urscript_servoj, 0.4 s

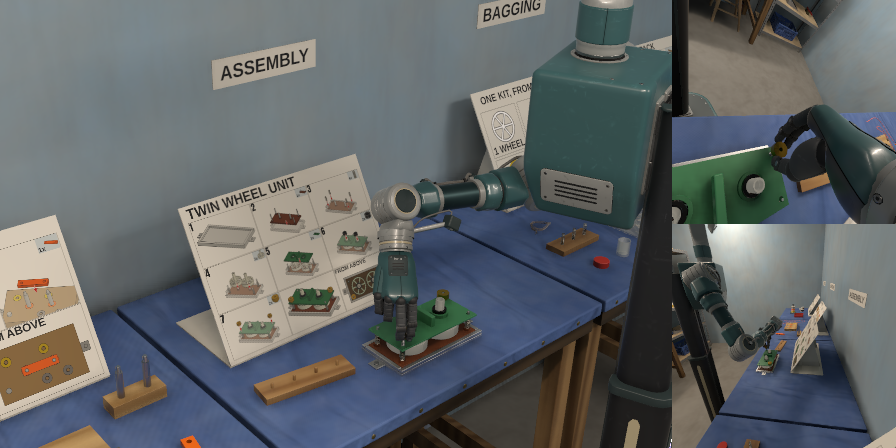R joints 26 27 -58 105 69 -78 -64, 319 41 84, 0 0 -100, -50 87 1, 17, tips 15 31 125, 24 64 126, 6 63 125, -10 43 56, -22 42 51. Torso joints 842. Base. Camera -258 1300 980, 44 -78 -45, -87 -50 1
servoj([0.4463, 0.4780, -1.0118, 1.8303, 1.2055, -1.3537, -1.1198])
rq_move(209)
set_thumb([0.015, 0.031, 0.125])
set_index([0.024, 0.064, 0.126])
set_middle([0.006, 0.063, 0.125])
set_ring([-0.010, 0.043, 0.056])
set_little([-0.022, 0.042, 0.051])
set_torso([0.842])
set_base([0.000, 0.000, 0.0000])

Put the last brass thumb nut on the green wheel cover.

servoj([0.4425, 0.4730, -1.0156, 1.8070, 1.2029, -1.3419, -1.1384])
rq_move(248)
set_thumb([0.016, 0.044, 0.121])
set_index([0.023, 0.056, 0.124])
set_middle([0.006, 0.059, 0.124])
set_ring([-0.010, 0.042, 0.056])
set_little([-0.021, 0.041, 0.051])
